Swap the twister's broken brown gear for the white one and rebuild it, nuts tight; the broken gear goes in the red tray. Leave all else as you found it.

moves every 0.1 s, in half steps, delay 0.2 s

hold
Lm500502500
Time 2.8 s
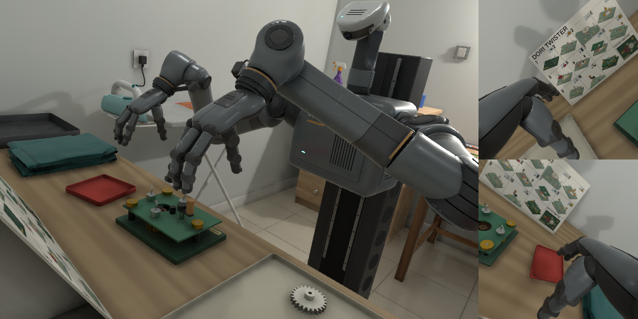C519 R444571479500600501423500436096t517487622i529606624m506607625r482607621e491580559 L493550379500600500577500564096t517513622i529394623m506393625r482393621e591543368

Lm500519499r501511501
Lm500544486r504542495
Li500501500m500555464r505563468
Lm500542457r504551450
Lm500518469r501524457
hold
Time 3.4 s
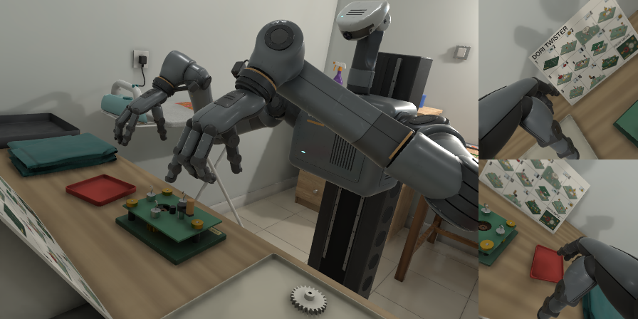C519 R444571479500600501423500436096t517487622i529606624m506607625r482607621e491580559 L493550379500600500577500564075t517513622i529395624m506446600r487449603e591543368

Lm500501494r500501493
Lm500501496r500500495
Rm500498500 Lr500499496
Rm500481499r501490501 Lm500500498
Rm500456486r504458495
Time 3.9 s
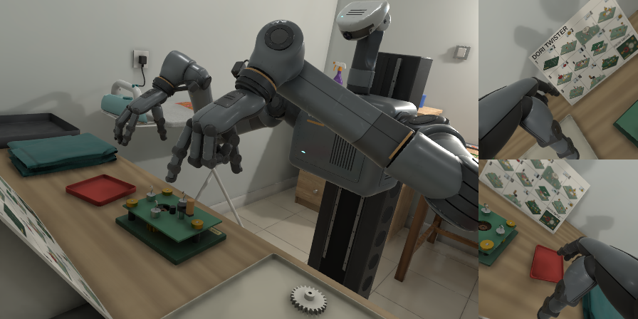C519 R444571479500600501423500436096t517487622i529606624m506607625r482607621e491580559 L493550379500600500577500564071t517513622i529395624m506456576r487461568e591543368

Ri500499500m500445464r505437468
Rm500458457r504449448
Rm500482469r501477454
hold
Rm500499494r500500492
